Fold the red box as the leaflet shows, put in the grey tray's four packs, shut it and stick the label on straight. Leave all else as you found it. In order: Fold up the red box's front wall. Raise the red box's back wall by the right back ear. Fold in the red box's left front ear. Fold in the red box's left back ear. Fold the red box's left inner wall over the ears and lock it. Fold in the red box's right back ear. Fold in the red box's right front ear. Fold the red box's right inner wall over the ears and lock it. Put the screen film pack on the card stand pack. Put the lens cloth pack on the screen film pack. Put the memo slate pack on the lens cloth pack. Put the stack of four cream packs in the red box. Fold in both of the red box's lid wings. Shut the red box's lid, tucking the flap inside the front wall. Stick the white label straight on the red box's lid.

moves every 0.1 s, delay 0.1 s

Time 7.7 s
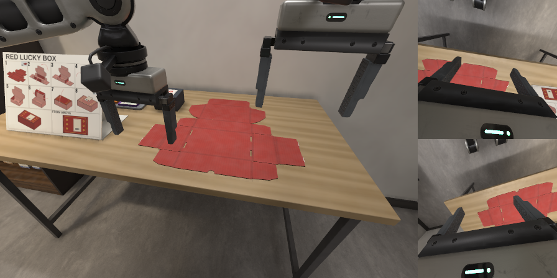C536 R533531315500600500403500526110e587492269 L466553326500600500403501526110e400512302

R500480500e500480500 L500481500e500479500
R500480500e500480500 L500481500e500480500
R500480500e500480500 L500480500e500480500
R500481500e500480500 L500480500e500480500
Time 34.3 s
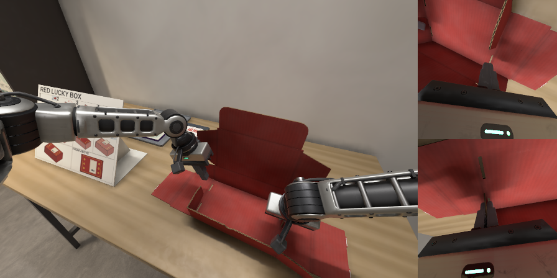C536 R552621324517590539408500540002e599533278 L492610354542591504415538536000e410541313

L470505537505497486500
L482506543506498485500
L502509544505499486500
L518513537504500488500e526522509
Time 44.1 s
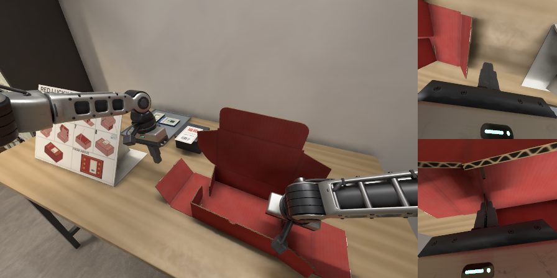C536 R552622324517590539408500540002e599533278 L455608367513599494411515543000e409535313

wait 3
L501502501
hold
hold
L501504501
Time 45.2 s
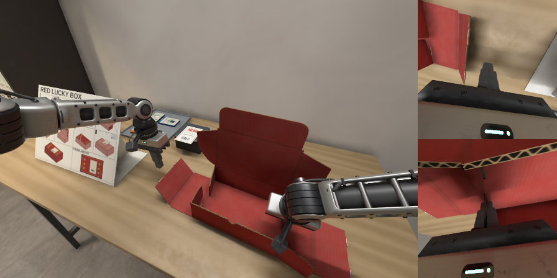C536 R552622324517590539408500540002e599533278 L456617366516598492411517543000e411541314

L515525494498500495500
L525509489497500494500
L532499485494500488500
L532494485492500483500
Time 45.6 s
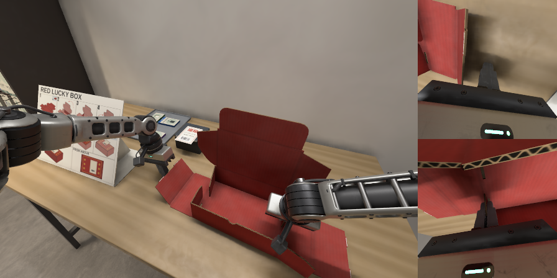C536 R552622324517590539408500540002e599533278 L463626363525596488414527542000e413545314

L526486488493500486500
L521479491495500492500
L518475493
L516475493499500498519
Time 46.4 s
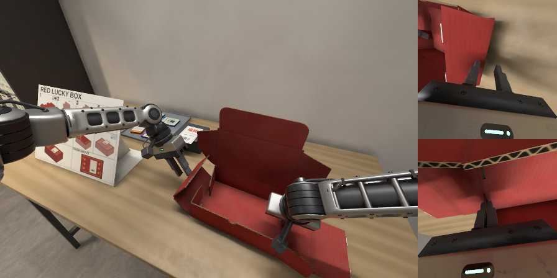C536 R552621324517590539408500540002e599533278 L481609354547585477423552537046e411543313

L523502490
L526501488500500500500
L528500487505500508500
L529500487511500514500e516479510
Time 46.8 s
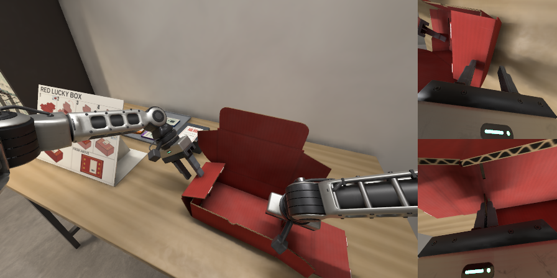C536 R552622324517590539408500540002e599533278 L491608349552582476426557536050e414543315

L527502489516499517500
R500512499 L522505492520498517500
R500509499 L513509497523497516500
R500507499 L508513500524496513493
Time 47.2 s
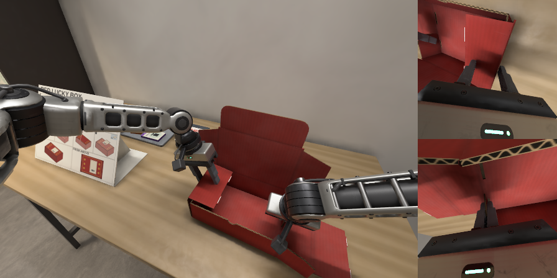C536 R552622324517591539408500540003e599533278 L500609345531595499415528545051e422532319

R500504499 L503517503523496509500
R500501499 L501520504522496504495
R500499499 L500522505519497500500
R499497500 L500520504514499496490
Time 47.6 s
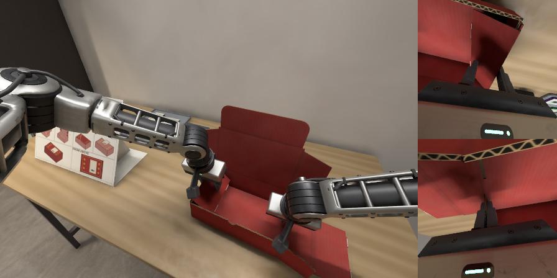C536 R552621323516591538408500540002e599533277 L500615346518593533410501544041e427532320

R499497501 L498516503508500497489
L496514502502500498481
L494510503
L493509503500499501490
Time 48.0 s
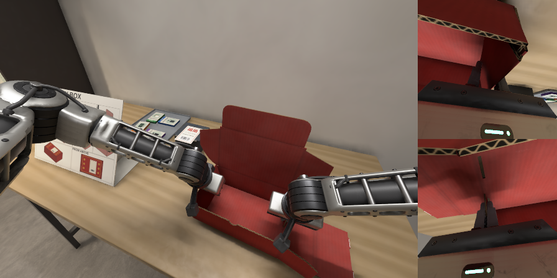C536 R553621323517592536409501541002e599532277 L499619347521588542410501544018e424536319

L493507503500499501491
L494505503
R497499501
L497503502
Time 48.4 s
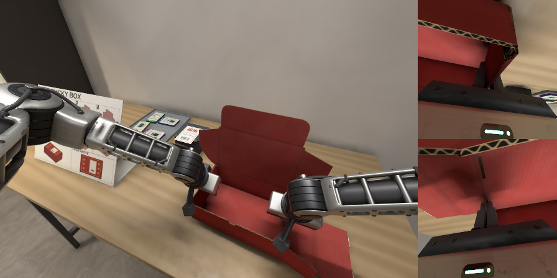C536 R553621323516592537408500540002e599532277 L498620348522588542410501544011e423536319

L497506502500500501497e504500501
L497510502
L497516502
L497520502
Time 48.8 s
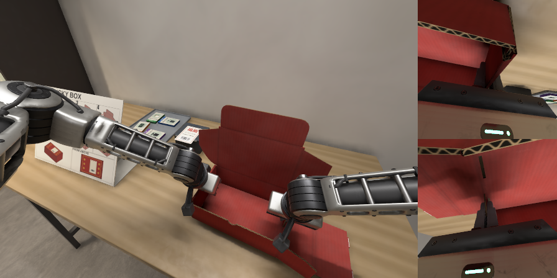C536 R552621323516592537408501540002e599532278 L497620348522588542411501545010e424536319

L497520501
L498520501
L498521501
L498522501
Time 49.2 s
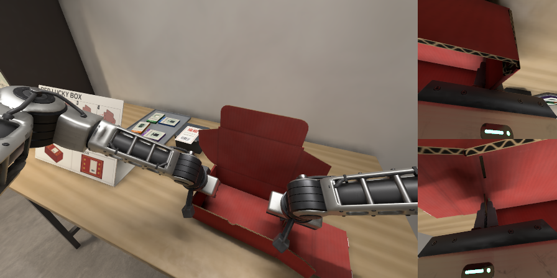C536 R552621323516592537408500540002e599532278 L497623348522588542410501544009e424537320

hold
hold
hold
L498519502
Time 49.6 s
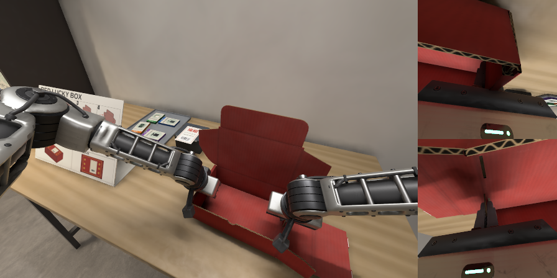C536 R552621323516592537408500540002e599532278 L497624348521589541410501545009e425537320

R499499502501499500538
R497501503 L498517502
R495503504 L498515502
R494505505 L498512502
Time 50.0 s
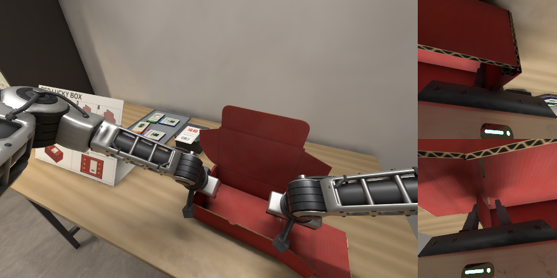C536 R551621324516591538408500539040e598533279 L497624348521589541410500544009e425537320

R493504505500501501500 L498510502
R487497508502503506500
R479489513505505512500e502499499 L498509502
R478487520507505515500e502500499
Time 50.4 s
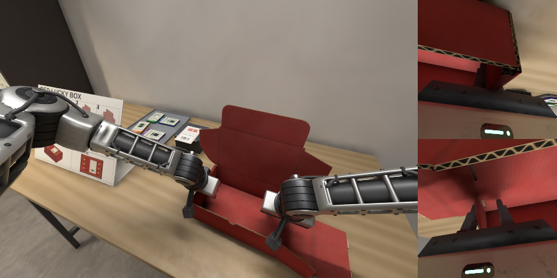C536 R547620326512591539409494542041e597534279 L497623348521589541410500544009e425537319

R480489526507505515500
R488494530505505512500
R495497531504503509500
R498499522503501505500
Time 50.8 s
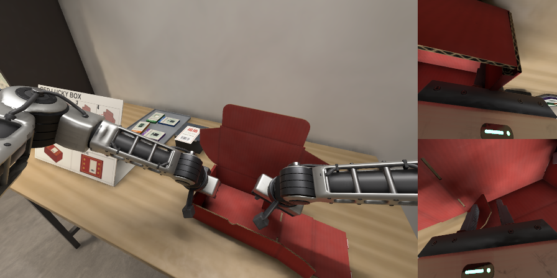C536 R540616335498589546415474547041e597535279 L497623348521589541410500544009e425537319

R500500509
hold
R502501502
hold
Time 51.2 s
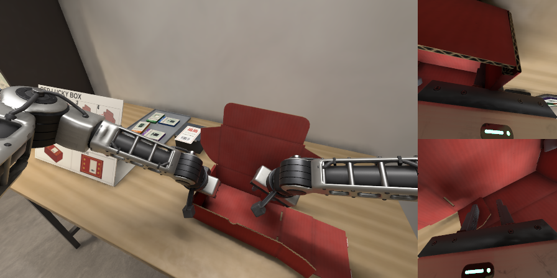C536 R539616341495587548417469547040e597537279 L497623348520589541410500544009e425537319

R502500501499500499500
R502490489494498499500
R503476473489495499500e508475493
R505470462485494498500e512469489
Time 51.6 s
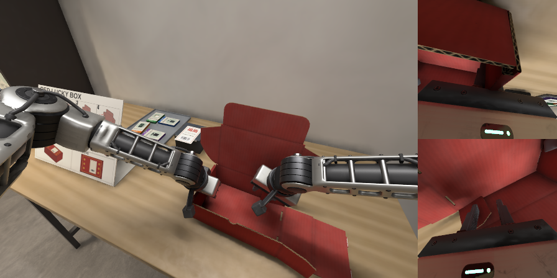C536 R540612337494590543416472547040e599531278 L497623348520589541410500544009e425537319

R508472457483493498460e515473485
R507478453482494500500e515481484
R504485449482495502500e516490483
R499493447481497505500e514497485
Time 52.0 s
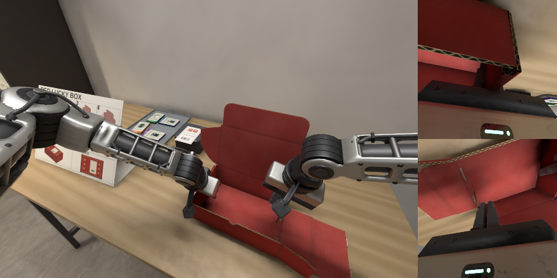C536 R542602319492598521412483544000e605523271 L497624348520589541410500544009e425538319

R494500446481498507500e514504486
R492508447481499508500e511510489
R493516450482500508500e512516489
R498526461487500506500e510518491
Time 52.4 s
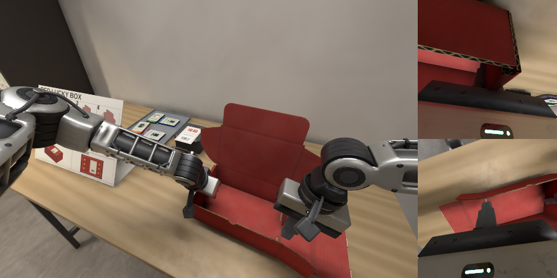C536 R540602296481598494412486546000e611527266 L497624348520589541410500544009e425537319

R503534473493500504500e507519493
R505535482496500502500
R505529488497500501500
R516517500499500500500
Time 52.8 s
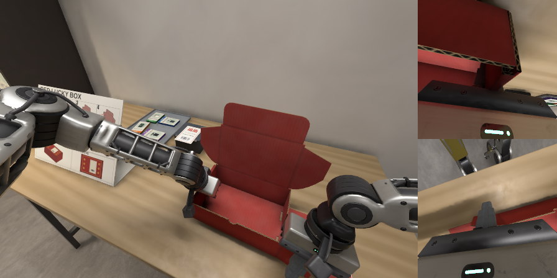C536 R541615285476596484413486547000e613534264 L497623348520589541410500544009e425537319

R529505512502500499500
R532499524503500498500
R525497533503500498500
R513497540503500498500e493495511
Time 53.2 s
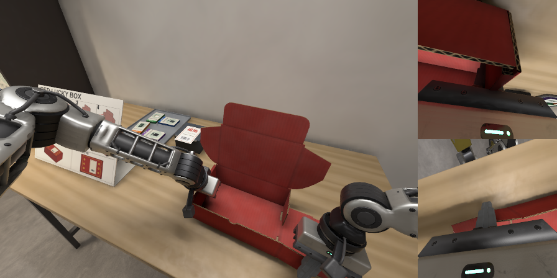C536 R550618289477596486413486547000e616534259 L497623348520589541410500544009e425537319

R501497542503500498500e486497521
R487498540504500498500e481498526
R477498534504500498500
R468499524504500498500
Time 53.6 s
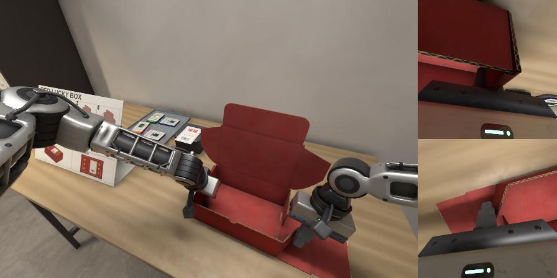C536 R550617308480598491412486546000e608534269 L497624348520589541410500544009e425538319

R462500514504500498500
R461501501504500499500
R464501489504500499500e481497515
R476501488503500499500e487495510
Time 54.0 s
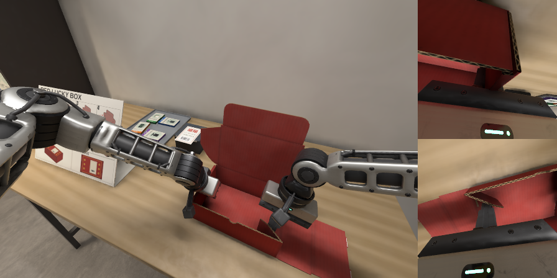C536 R535617311483598497412486545000e599534278 L497624348520589541410500544009e425538319

R490501495
hold
hold
hold
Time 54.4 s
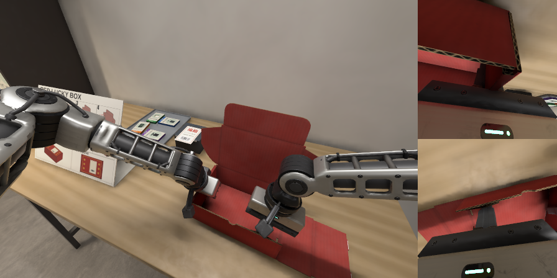C536 R530616309484599499412486545000e597533279 L497624348521589541411501545009e425537319

R501500500
R513492504
R529481510
R539475510
R542476506
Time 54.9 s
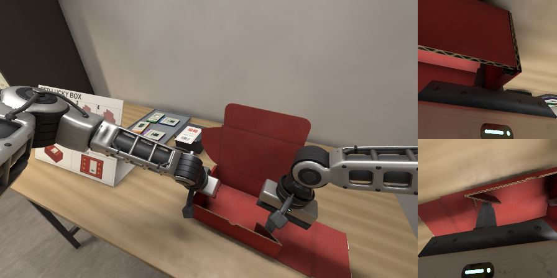C536 R538611311483599499412486545000e601531276 L497624348521589541411501545009e425537319

R543478500
R542479497e523490471
R528487497e514490480
R511496499e505495492
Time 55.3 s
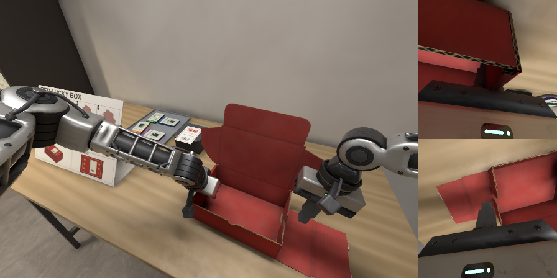C536 R557601311483599499412485545000e613525262 L497624348521589541411500545009e425537320

R502500501e501501499
Re500502501
hold
hold
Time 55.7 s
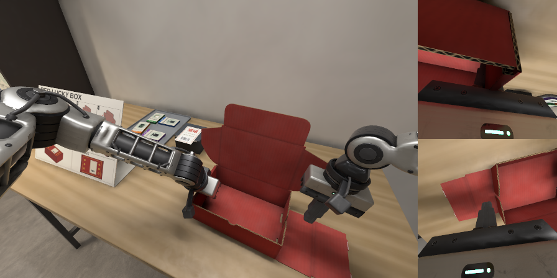C536 R557601311484599499412486545000e614526262 L497624348521589541411501545009e425538319

hold
hold
R500501501
R500501502
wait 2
R518511494501501499540
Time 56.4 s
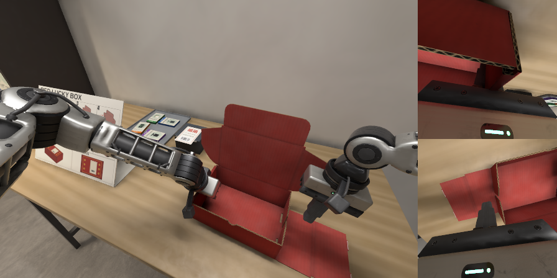C536 R557601311484599499412486545000e614526262 L497624348521589541411501545009e425538319

R537522487502501497540
R546527483502501496539e518508470
R544526484502500496500e515507471
R539528486503500497500e512510474
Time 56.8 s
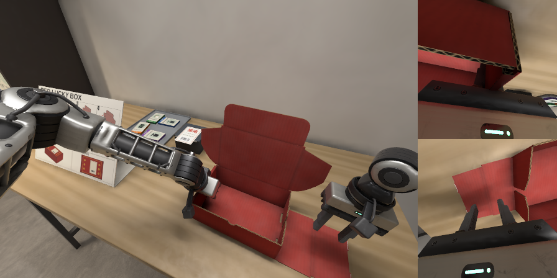C536 R574611305489599502412489545045e621529250 L497624348521589541411501545009e425537319

R532532489502501497500
R519532494501501498500
R507529498
R501520501
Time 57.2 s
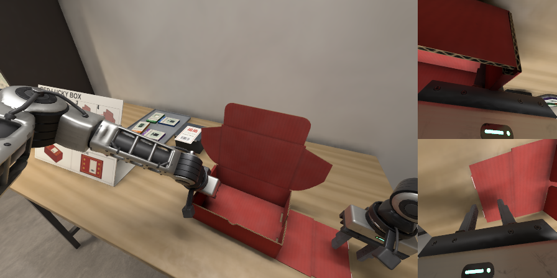C536 R583624301491599504412490546045e623534246 L497623348521589541411501545009e425537319

R498512502
R494506504
R491504505
R489504506
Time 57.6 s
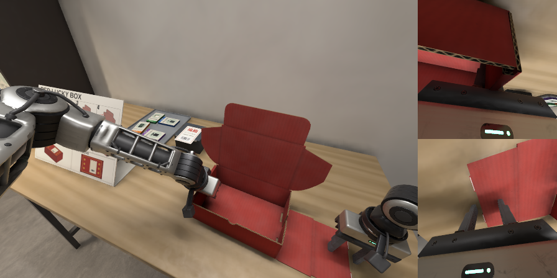C536 R583626302493600504412492547047e621535249 L497624348521589541411500545009e425537320

R489503506
R491500505
R493495503501499502500
R493485503500499499500
